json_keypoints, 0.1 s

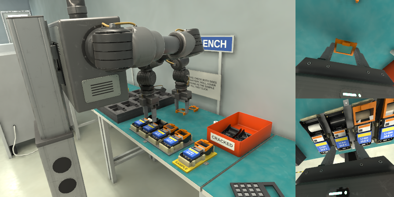R 331 61 101, 1 -1 -100, 11 -99 1, 59. L 572 112 60, -1 0 -100, 25 -97 0, 61. Base. Camera -121 -793 553, 44 83 -34, 87 -49 -8
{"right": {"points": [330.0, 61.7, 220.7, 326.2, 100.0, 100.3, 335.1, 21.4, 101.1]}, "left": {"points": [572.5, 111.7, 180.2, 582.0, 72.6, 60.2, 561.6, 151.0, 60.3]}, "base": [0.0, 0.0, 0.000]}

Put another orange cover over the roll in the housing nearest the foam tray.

{"right": {"points": [349.4, 30.0, 256.6, 344.9, 69.1, 136.5, 353.8, -9.5, 136.6]}, "left": {"points": [513.1, 128.6, 200.0, 517.2, 94.0, 79.9, 503.0, 163.3, 80.2]}, "base": [-0.1, 0.0, 0.000]}
